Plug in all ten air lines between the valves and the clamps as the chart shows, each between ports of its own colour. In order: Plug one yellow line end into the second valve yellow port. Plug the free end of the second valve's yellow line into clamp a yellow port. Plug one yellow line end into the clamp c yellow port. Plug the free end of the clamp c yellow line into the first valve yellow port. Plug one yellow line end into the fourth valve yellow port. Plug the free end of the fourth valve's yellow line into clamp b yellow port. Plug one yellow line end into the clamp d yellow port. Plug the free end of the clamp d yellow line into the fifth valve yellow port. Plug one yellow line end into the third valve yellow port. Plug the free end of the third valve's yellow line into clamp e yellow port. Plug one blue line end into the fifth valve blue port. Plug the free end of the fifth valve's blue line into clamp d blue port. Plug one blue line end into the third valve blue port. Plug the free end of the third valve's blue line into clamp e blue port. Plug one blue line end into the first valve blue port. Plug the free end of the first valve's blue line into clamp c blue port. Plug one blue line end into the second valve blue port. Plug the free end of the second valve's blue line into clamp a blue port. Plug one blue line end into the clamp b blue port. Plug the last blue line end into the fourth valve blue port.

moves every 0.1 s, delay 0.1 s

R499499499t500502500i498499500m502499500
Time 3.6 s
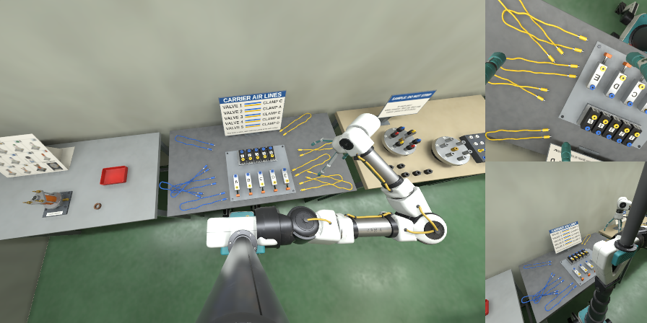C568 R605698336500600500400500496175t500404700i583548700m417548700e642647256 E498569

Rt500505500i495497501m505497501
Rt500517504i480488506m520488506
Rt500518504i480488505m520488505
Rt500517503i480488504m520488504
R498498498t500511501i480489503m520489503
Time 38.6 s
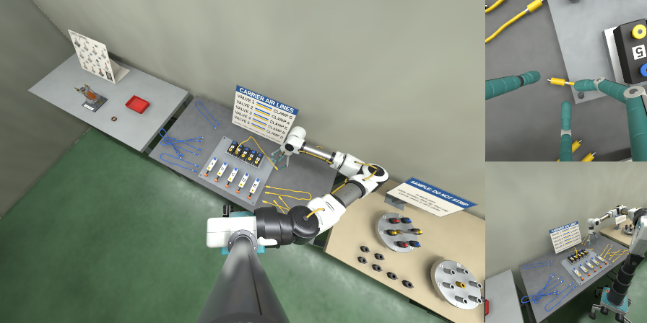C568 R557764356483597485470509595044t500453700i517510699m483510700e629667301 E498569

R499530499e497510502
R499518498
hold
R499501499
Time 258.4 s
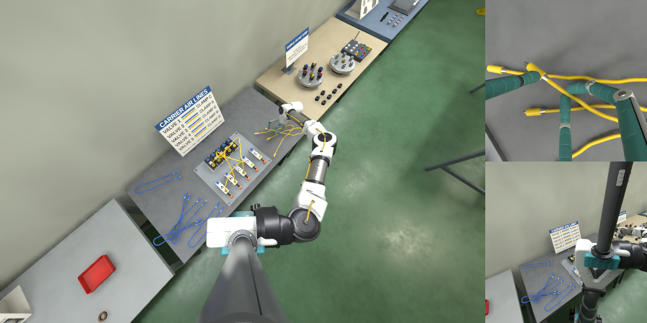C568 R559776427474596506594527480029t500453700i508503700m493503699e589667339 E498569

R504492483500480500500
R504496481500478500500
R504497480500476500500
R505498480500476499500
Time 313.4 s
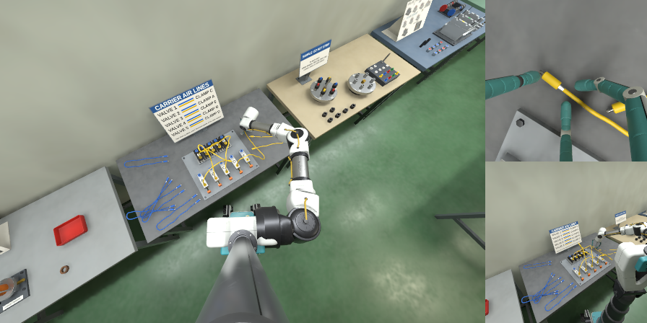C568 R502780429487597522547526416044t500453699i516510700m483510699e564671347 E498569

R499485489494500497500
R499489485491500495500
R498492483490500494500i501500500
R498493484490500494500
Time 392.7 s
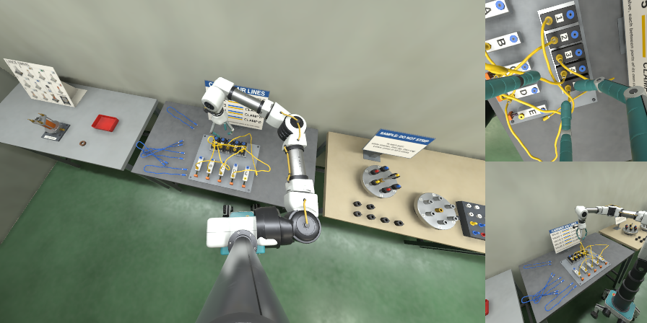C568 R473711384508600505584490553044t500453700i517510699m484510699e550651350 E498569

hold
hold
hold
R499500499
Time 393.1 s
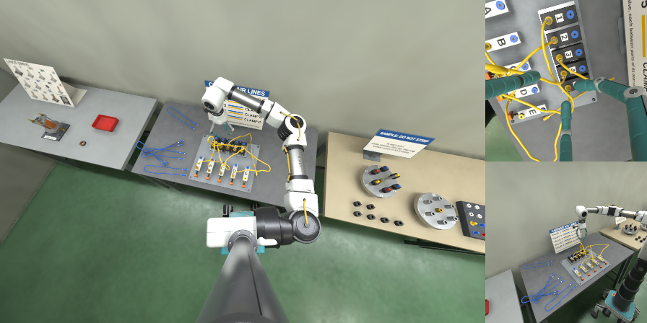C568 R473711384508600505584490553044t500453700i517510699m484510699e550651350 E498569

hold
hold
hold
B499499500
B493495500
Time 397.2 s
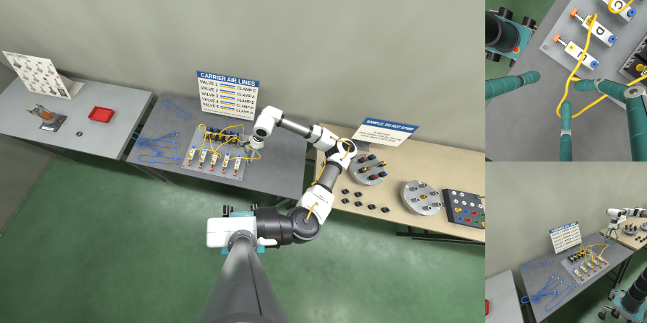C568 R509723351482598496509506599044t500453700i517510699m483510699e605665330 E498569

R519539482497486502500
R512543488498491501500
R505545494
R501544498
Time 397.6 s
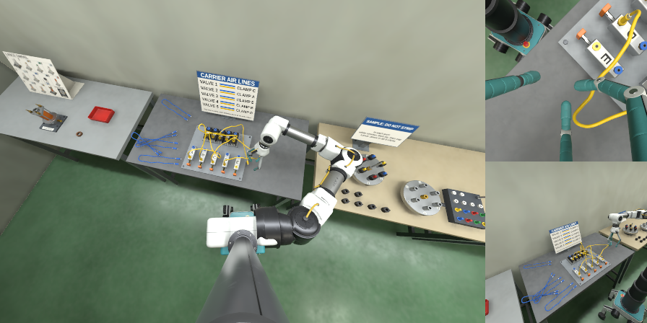C568 R516739345480597490493509599044t500453700i517510699m483510699e613673321 E498569

R499543499
R498543498
R499543499
R499543500
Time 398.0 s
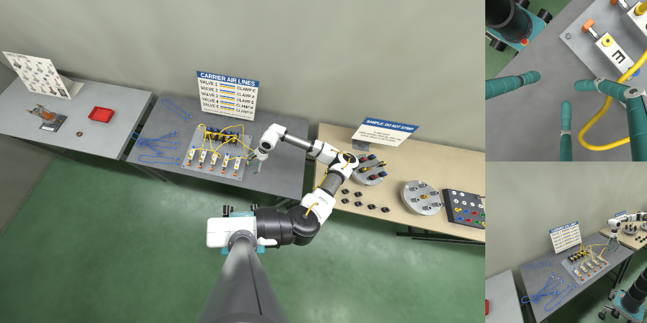C568 R516752345480597489492509599044t500453700i517510699m483510699e612678320 E498569

R497540505
R494536511
R490527518
R487518523
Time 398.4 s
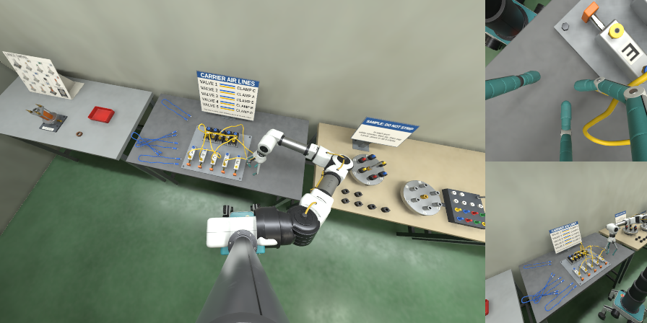C568 R515767348480597489492509599044t500453700i517510699m483510699e609685320 E498569

R486510527
R486507528
R486505529e482501514
R486505529
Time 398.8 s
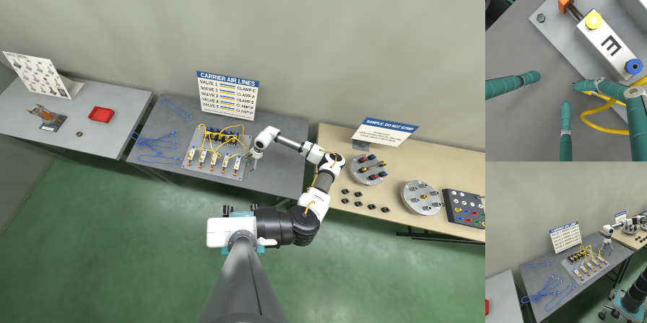C568 R510771358480597489492510599044t500453700i517510699m483510699e602687325 E498569

R486505528
R487504525
R491503516
hold
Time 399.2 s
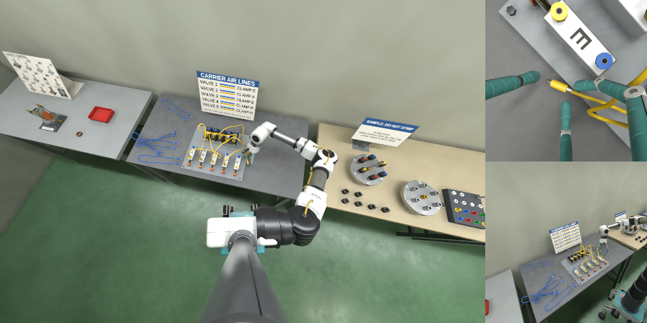C568 R506773367480597489492510599044t500453700i517510699m483510699e596688329 E498569

hold
hold
hold
Ri496498500m503498500
hold
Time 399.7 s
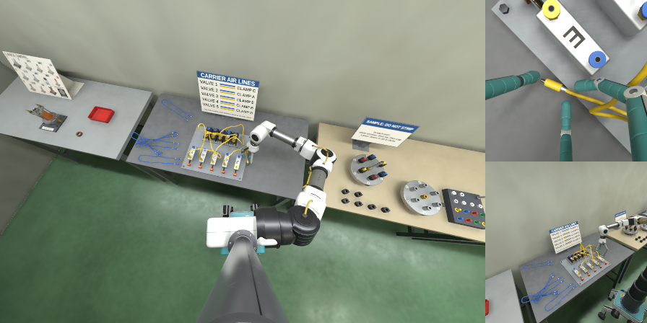C568 R506773367480597490493509599044t500453700i517510699m483510699e595688329 E498569

hold
hold
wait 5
R498501500501502498500
R498503501501503497500
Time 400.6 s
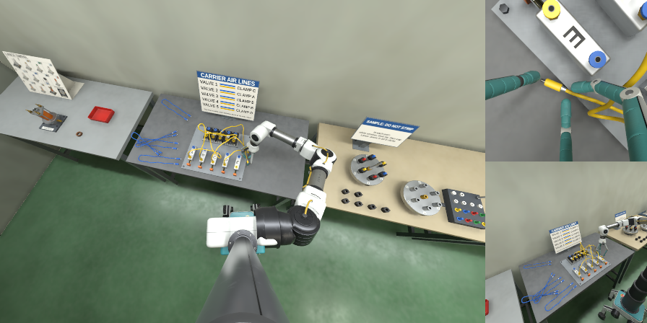C568 R506773367480597490493509599039t500453700i513507699m486508699e595688329 E498569

R497505501502504495500
R497506501501504495500
R498507500501503496500
R499508500
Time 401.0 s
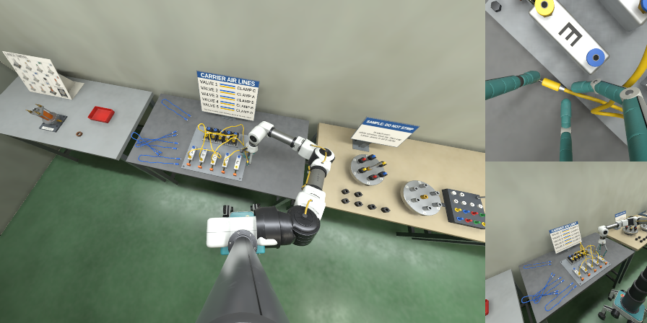C568 R506775368484598492497508600039t500453700i513507699m486508699e593688330 E498569

R499508499
R499508499
hold
hold
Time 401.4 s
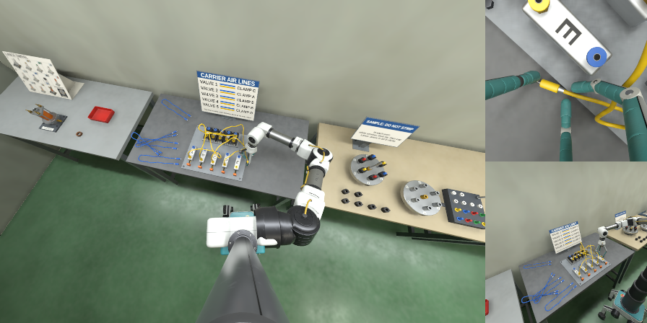C568 R506778368486599492499507600039t500453700i513507699m486508699e592689331 E498569

hold
Ri501501501m507496500
Ri494497500
Rm507496499
Rm506497499
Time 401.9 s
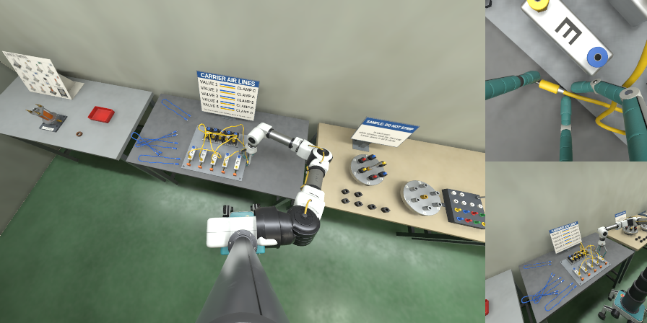C568 R506779368486599493499507600032t500453700i511506699m492504699e592689331 E498569

hold
Ri497499500
hold
Rm504499498
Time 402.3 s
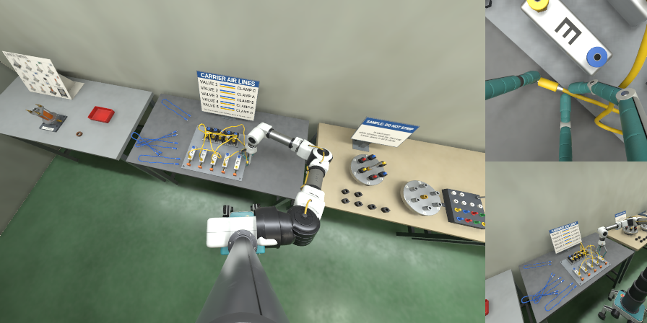C568 R506779368486599493499507600030t500453700i510505699m493503699e592689331 E498569

hold
hold
R504497492499502499500
R509493485497503498500
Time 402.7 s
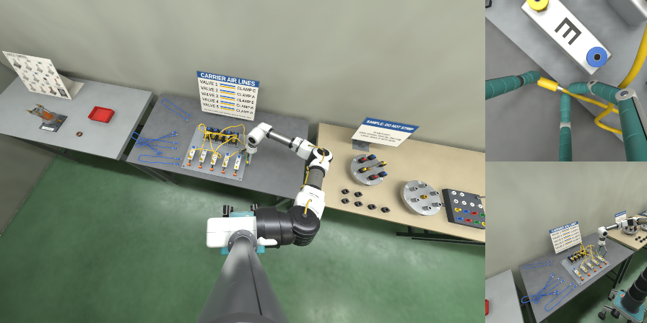C568 R506778368486599493499507600030t500453700i510505700m493503699e592689331 E498569

R515493477496503497500
R519494473495503496500
R521498470495503496500
R522499468494504496500
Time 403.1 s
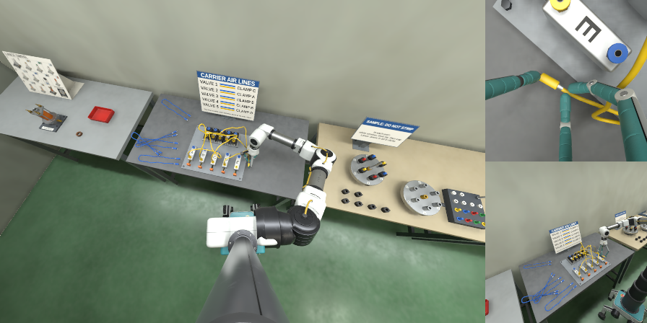C568 R511777362488599490502511599030t500453700i509504700m494502699e596688329 E498569

R522499468494504496500
R522499468494504496500
R523499468494503496500
R522499468493503496500
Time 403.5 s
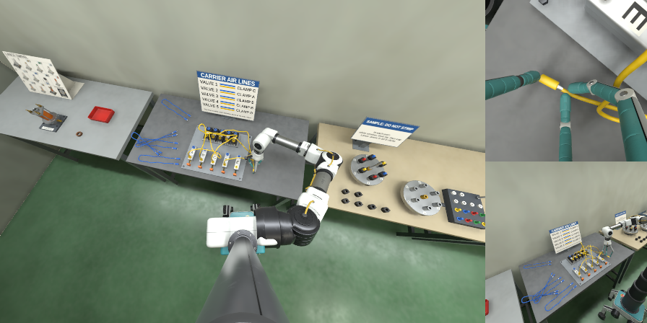C568 R520777350492598483508518598030t500453700i510504700m494502699e604687323 E498569

R522499469493503496500
R521501470494503497500
R516506477496502498500
R510511484497502498500
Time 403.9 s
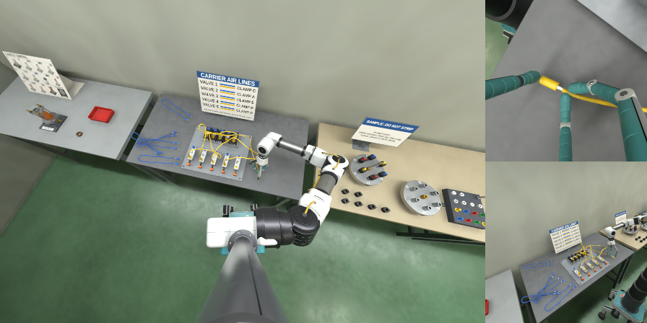C568 R528777339495597476512524596030t500453700i510504700m494503699e610687318 E498569

R504510492
hold
hold
hold
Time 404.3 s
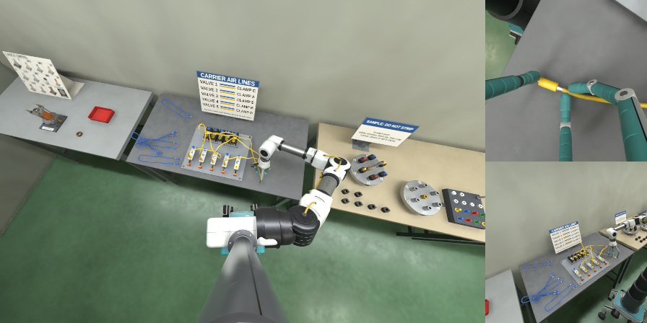C568 R530780336496597474514526596030t500453700i510504700m494502698e610688318 E498569

Ri504503499m493505501
Ri505504499m494505501
Ri505504500m493505501
Ri504503501m493504501
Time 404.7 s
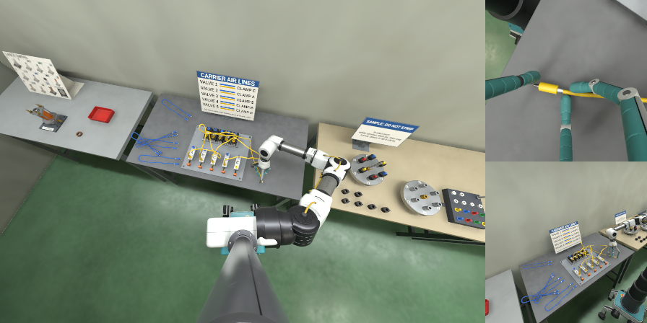C568 R530780336497597474514526596036t500453700i513507699m490506699e610688318 E498569

Ri504503500
Ri506504500m495503500
Ri507505500m494503500
Rm494504500
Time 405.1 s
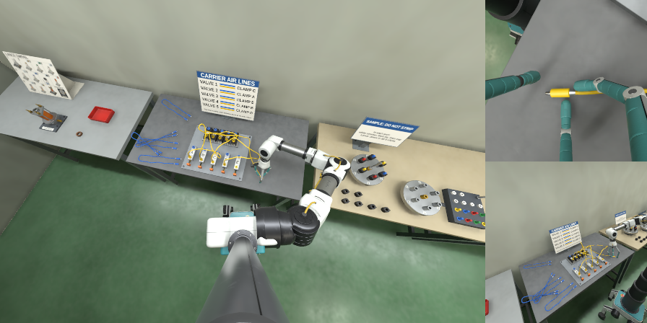C568 R530780336496597474514526596044t500453700i517510699m484509699e610688318 E498569

Ri503503501m495503500
Ri499501502m498502501
Ri495499502m502500501
Ri495498502m505498502
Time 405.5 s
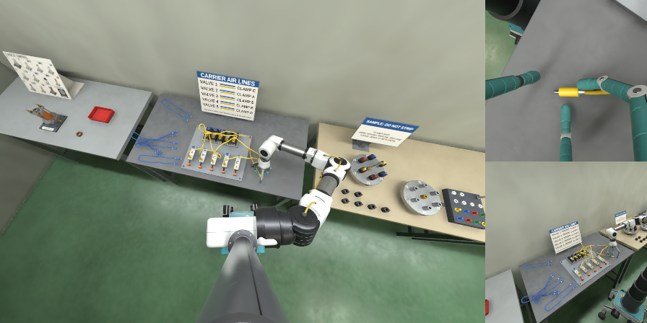C568 R530780336496597474514526596050t500453700i520512699m479512699e610688318 E498569

Ri493497500m506498501
R500500498i494498499m506497500
R499495498i496499498m505497498
R498488499i501501498m502499498
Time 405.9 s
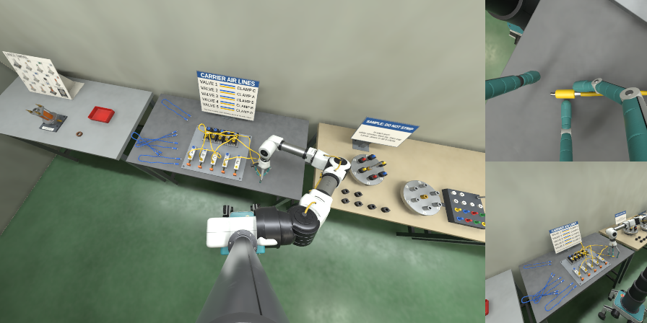C568 R530780336496597474514526596040t500453700i513509700m485509700e610688318 E498569

R496484503503500500500i505502499m499500498
R495486505506500499500i506502500m496502500
Ri504501501
R497496502i501500501m498501501
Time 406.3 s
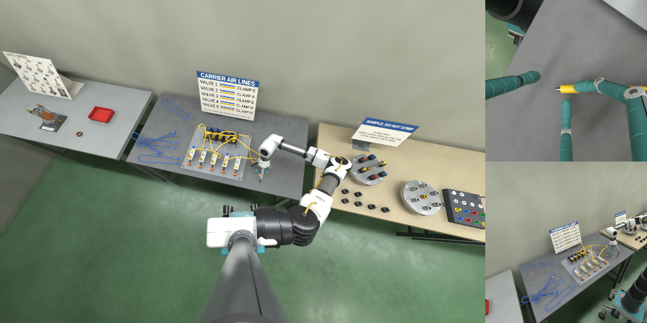C568 R529776338497598478514522596044t500453700i518510699m484509699e610686319 E498569

hold
R499499499i499499500
hold
Ri499500500
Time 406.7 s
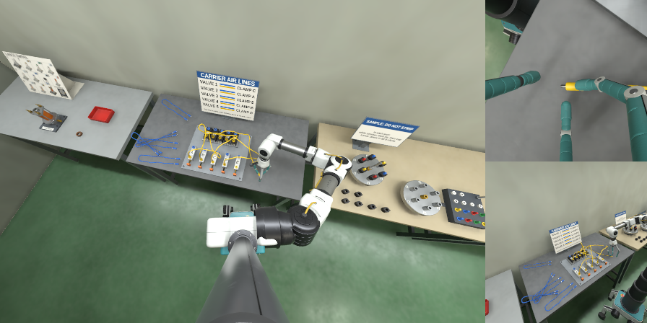C568 R529775338497598479514521597045t500453700i518510700m483510699e610686319 E498569

hold
hold
hold
hold
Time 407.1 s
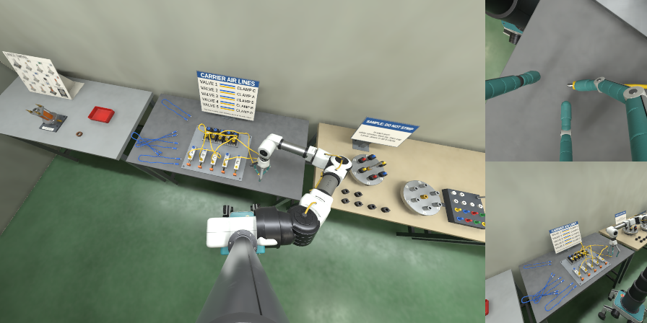C568 R529776338497598479514521597045t500453700i517510700m483510699e610686319 E498569

hold
hold
hold
hold
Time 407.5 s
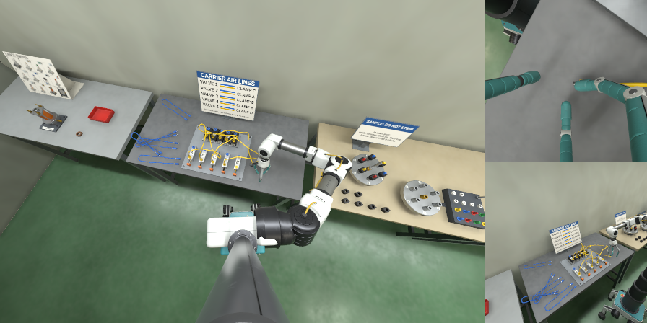C568 R529776338497598479514521597045t500453700i517510700m483510699e610686319 E498569

hold
hold
hold
hold
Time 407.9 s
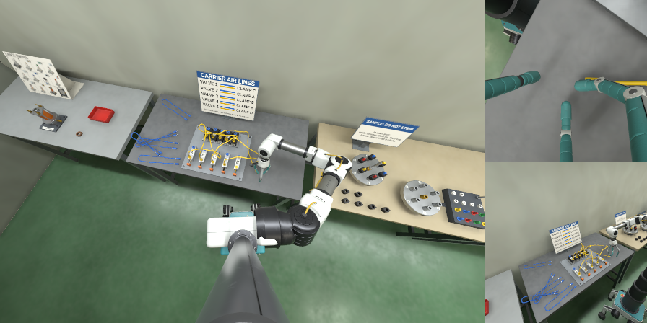C568 R529776338497598479514521597045t500453700i517510700m483510699e610686319 E498569

hold
hold
hold
hold
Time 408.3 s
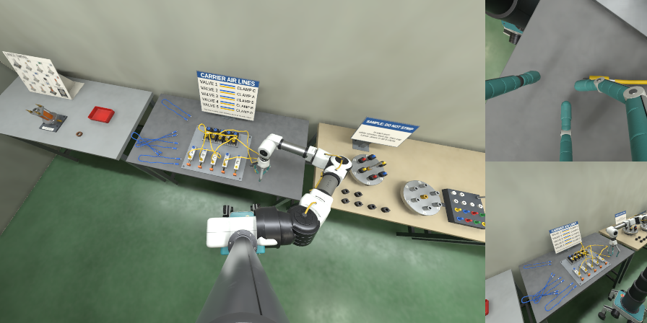C568 R529776338497598479514521597045t500453700i517510700m483510699e610686319 E498569

hold
hold
R500494506
R501489513
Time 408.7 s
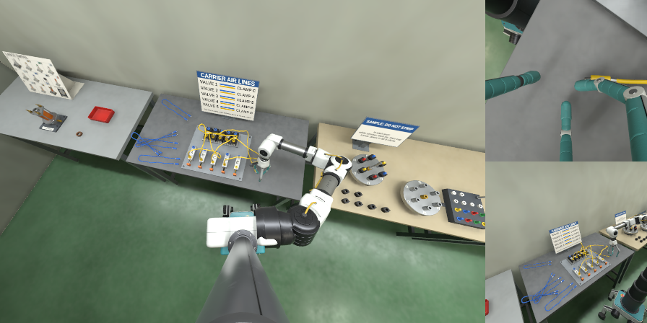C568 R529775338497598479514521597045t500453700i517510700m483510699e610686319 E498569

R502485519
R502486520
R501489514
hold
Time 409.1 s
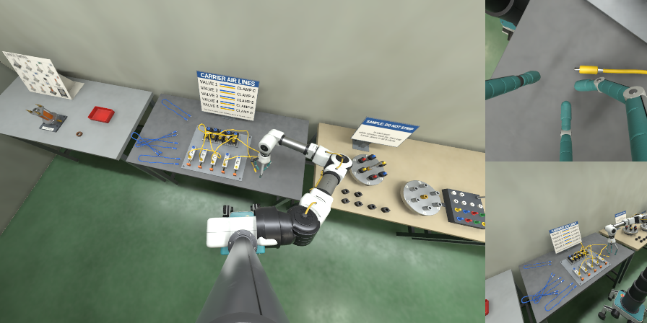C568 R530771344497598479514521597045t500453700i517510700m483510699e609684320 E498569

hold
hold
hold
R496500501501497500500
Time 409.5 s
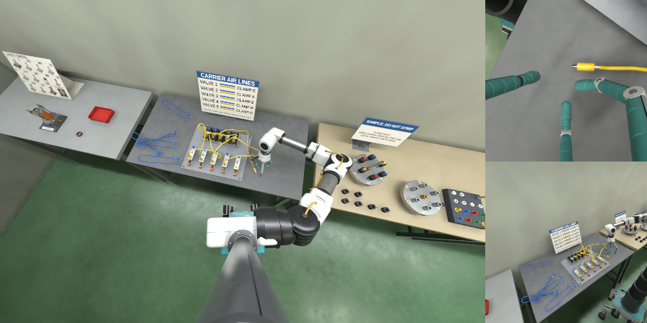C568 R530770345497598479514521597045t500453700i517510700m483510699e609683321 E498569

R493501503503493500500
R488501506505488499500
R485502508506485499500
R482502510507482500500
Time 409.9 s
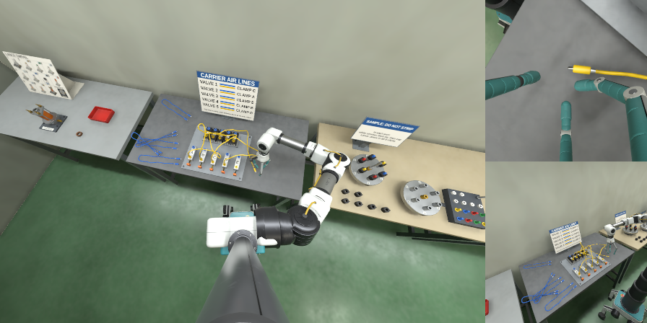C568 R527771347499598483505517598045t500453700i517510700m483510699e607683322 E498569

R481503511508480501500
R481503511508480501500
R482505509508481501500
R485507508506484501500
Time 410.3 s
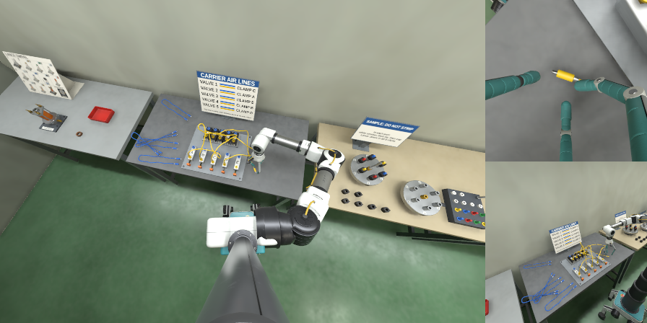C568 R521773352502600493480508598045t500453700i517510700m483510699e601684327 E498569

R488509506505488501500
R493507503503493501500
hold
hold
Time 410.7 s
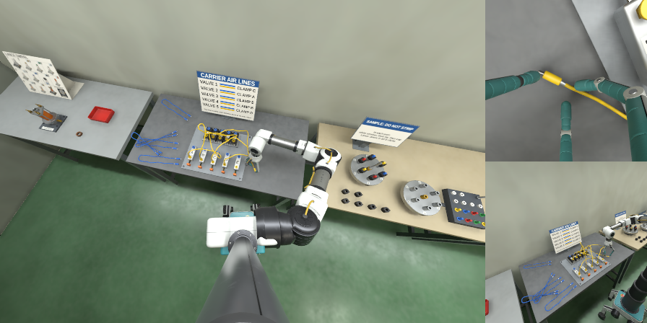C568 R518776354501600497469503595045t500453700i517510700m483510699e599685328 E498569

hold
R499503499500499499500
R498507500500498499500
R497509500
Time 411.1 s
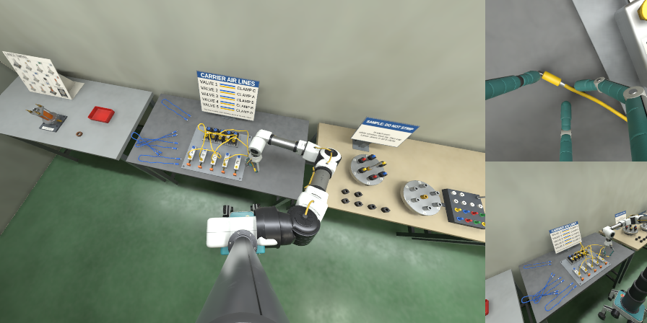C568 R518777354501600497468503595045t500453700i517510700m483510699e599685328 E498569

R497509499500498500500
R498507498
R500505497
R500503498
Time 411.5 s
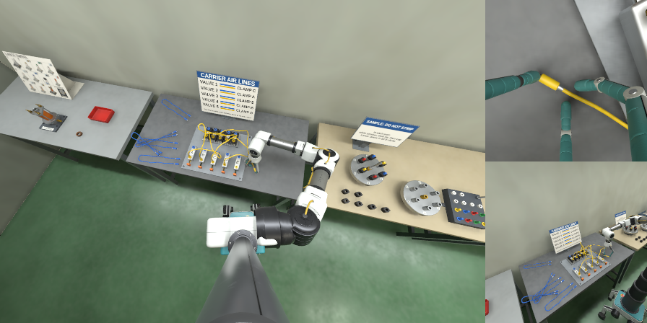C568 R518780354501600497466503594045t500453700i517510700m483510699e598687328 E498569

hold
Rt500501500
Rt500502500
Rt500503500
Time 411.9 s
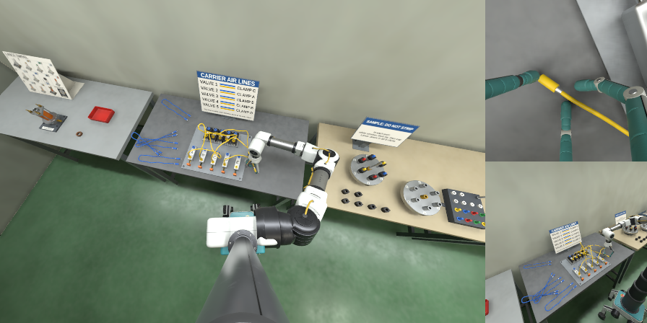C568 R518780354501600497466504594045t500452700i517510700m483510699e598687328 E498569

Rt500504499
Ri495497501m505497501
Rt500503500
Rt500501501i494496500m506497501
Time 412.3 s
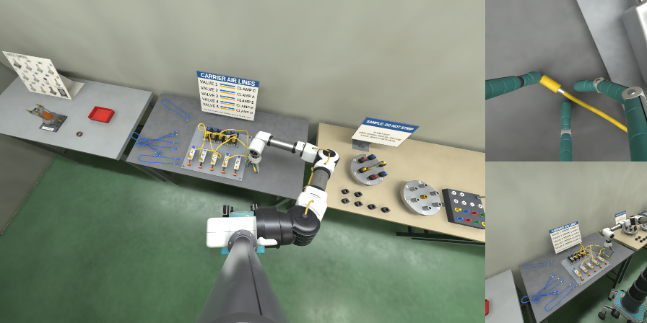C568 R518780354501600497466504594038t500455699i514508701m486508700e598687328 E498569

Rt500499502i493496499m507496499
Rt500498502i493496499m507496499
Rt500498501
Rt500499500i498499500
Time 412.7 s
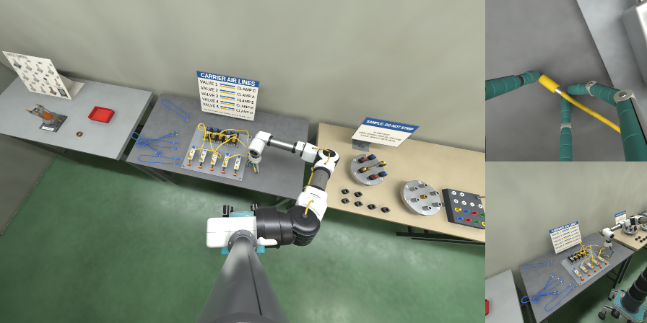C568 R518780354501600497466504594029t500452701i506503700m494503700e598687328 E498569

Rt500501498
Rt500500498
Rt500501498
Rt500502499
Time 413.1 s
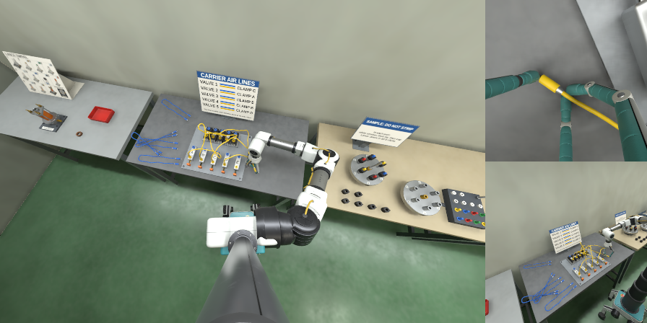C568 R518780354501600497466504594028t500452699i506503700m494503700e598687328 E498569

Rt500503500
Rt500503502
Rt500503503
hold
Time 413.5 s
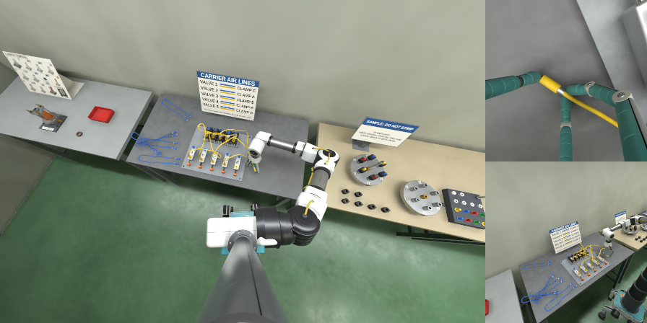C568 R518780354501600497466504594027t500454700i506503700m494503700e598687328 E498569

R499499500498500499500t500501501
R498499501495500498500t500499500
R498498502490500496500t500497498
R498497502487500495500
